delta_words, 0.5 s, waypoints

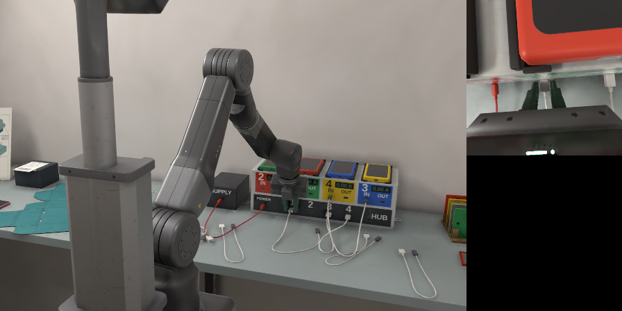R 192 598 1530, 13 90 41, 95 0 -30, 20. Base. Camera 641, 0 27 96, 100 -1 0

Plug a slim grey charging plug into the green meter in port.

R right 7 up 45 near 42 ccw 4
